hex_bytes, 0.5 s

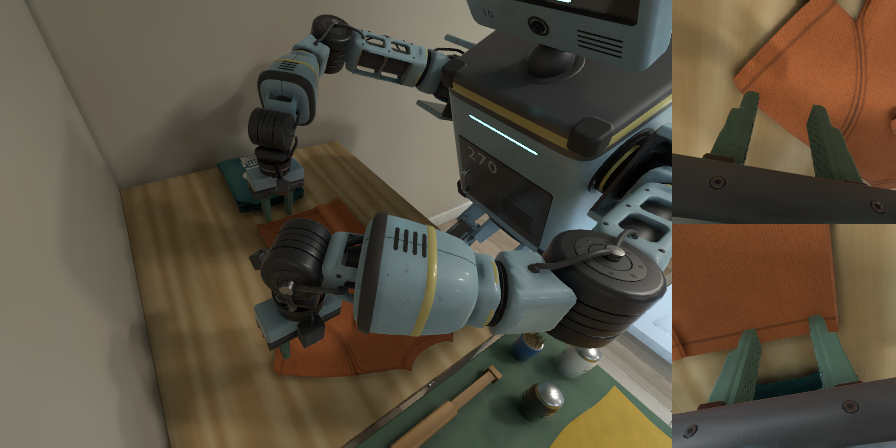R -98 483 548, 0 100 0, -85 1 -52, 40. L -21 479 233, 0 100 1, 85 0 53, 40. Base. Camera 536, 5 68 73, 100 -8 0

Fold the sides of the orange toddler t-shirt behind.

7D1981892800800800A3380C68A8BE800800800A27800800800
